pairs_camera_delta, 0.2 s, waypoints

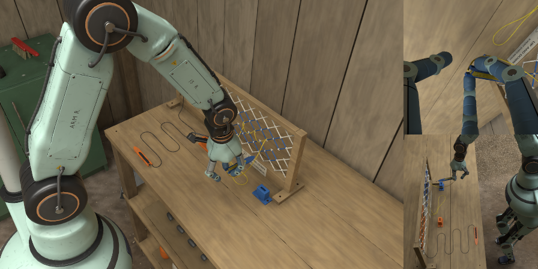R 72 100 1024, 14 65 75, 76 -55 34, 30, tips 0 -36 147, 14 6 148, -16 7 149. Base. Camera 1742, -1 -74 -68

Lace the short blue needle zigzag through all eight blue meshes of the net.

position x=+36 y=+3 z=+29 rotation rx=+1.4 ry=+1.4 rz=-1.5 grip=-15 index index_x=-7 index_y=-1 index_z=-3 middle middle_x=+8 middle_y=-1 middle_z=-2 | base forward=+0 left=+0 turn_left=+0.0
